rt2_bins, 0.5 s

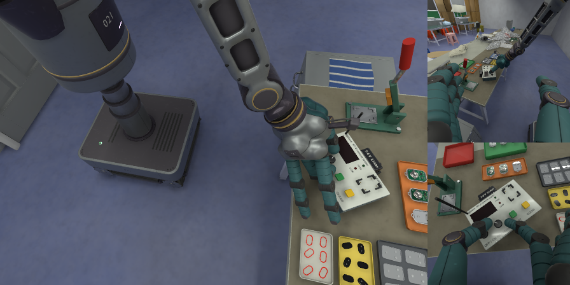R 925 -330 79, 63 3 -78, -10 -99 -12, 31, tips 0 -32 232, 37 164 206, 0 28 234, -37 164 206. L 714 83 418, 32 -90 -29, -94 -34 3, 202, tips 0 120 232, 37 -117 234, 0 -117 234, -37 -117 234. Camera 714 -661 716, -17 45 -88, 98 21 -8

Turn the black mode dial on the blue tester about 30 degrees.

0 128 128 128 128 128 128 232 128 135 128 128 128 128 128 121 129 128 128 128 128 128 128 128 128 128 0 128 128 128 128 128 128 128 128 128 128 128 128
